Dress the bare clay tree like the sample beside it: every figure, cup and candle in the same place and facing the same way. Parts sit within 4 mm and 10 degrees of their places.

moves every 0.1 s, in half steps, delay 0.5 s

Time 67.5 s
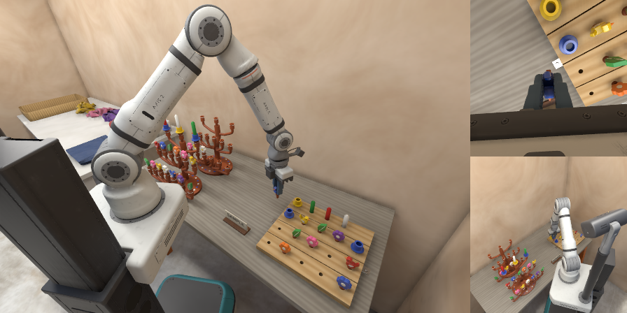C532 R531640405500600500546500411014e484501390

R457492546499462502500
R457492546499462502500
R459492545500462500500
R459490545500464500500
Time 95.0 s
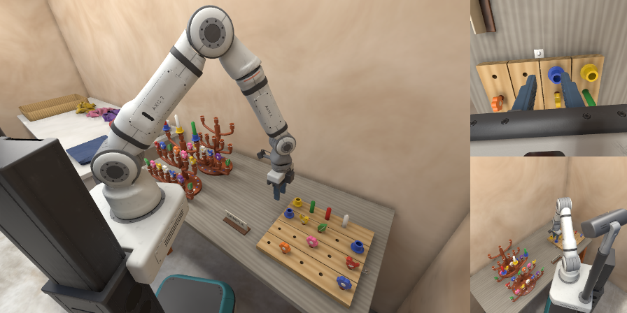C532 R535641397500600501563499578034e487502385

R565510416
R568508415498502499500
R568504415
R563506419
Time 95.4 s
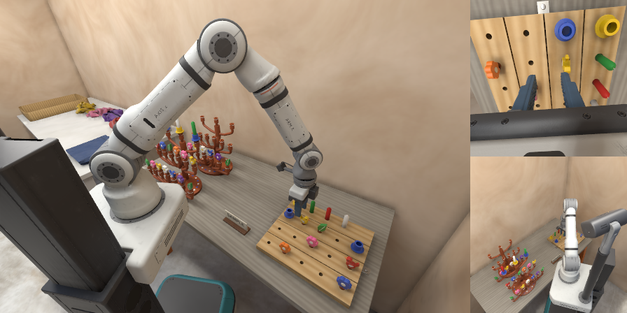C532 R550644378500600501563500577034e495509374

R559512426
R545518444
R525522468
R510518488
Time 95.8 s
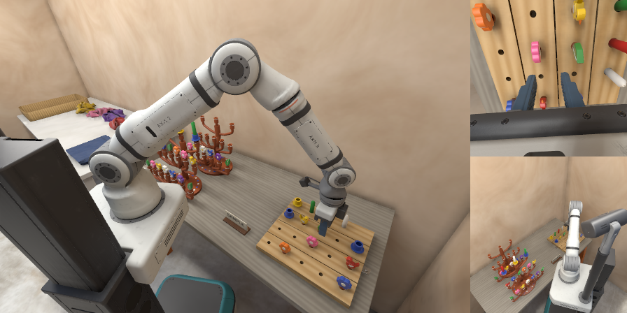C532 R565646360500600500564500577034e501518363

hold
R500502500
hold
hold
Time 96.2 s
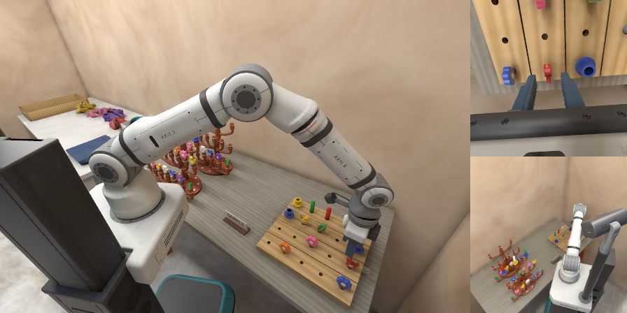C532 R577649344500600500564500577034e506529355

R501516503
R501534503
R499548502500498500500
R499550502
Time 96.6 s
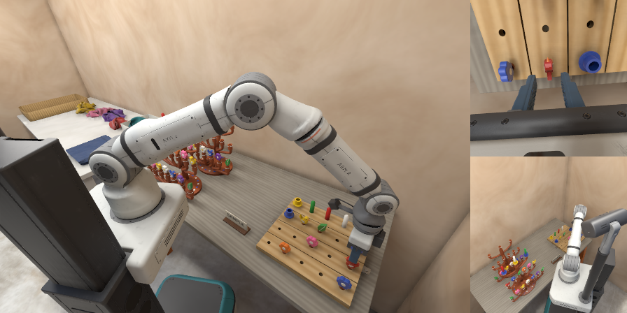C532 R578651342500600500564500577034e507532354

R499540502
R502526501
R500514500
hold
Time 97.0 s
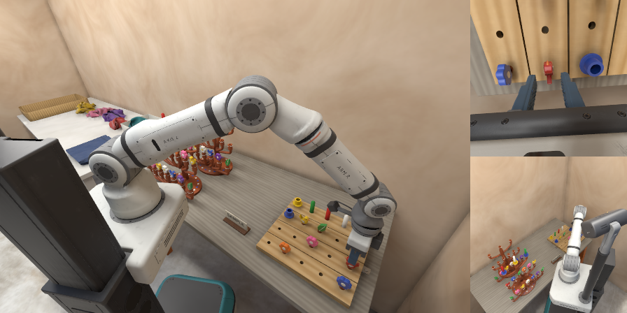C532 R578655343500600500564500577034e508535354

hold
R500500500500500500466
R500500500
hold
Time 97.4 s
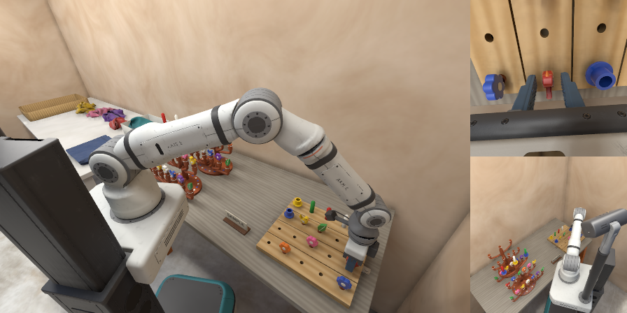C532 R578664343500600500563500577034e510541354

hold
hold
hold
R500496500
R500476500
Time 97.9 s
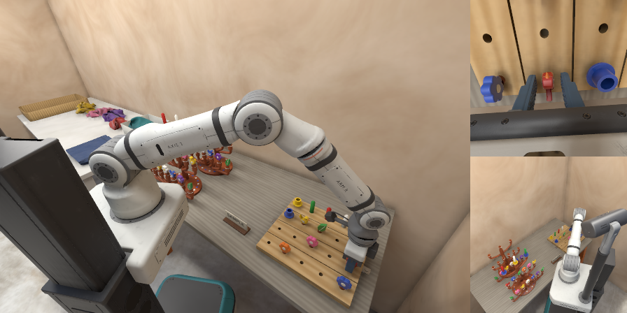C532 R578664343500600500563500577030e511541353

R498456503
R488448519
R475452536
R461460558
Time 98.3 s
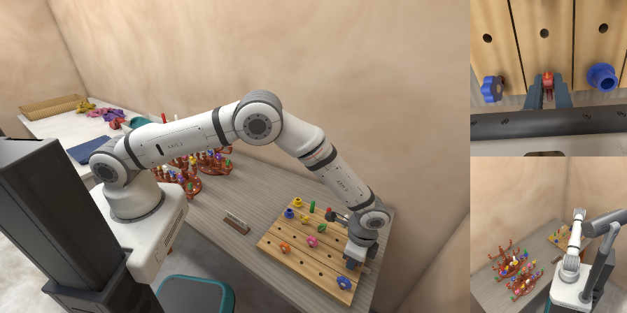C532 R578664343500600500563500577014e511541353

R449466576
R442472587
R441476588
R439478584
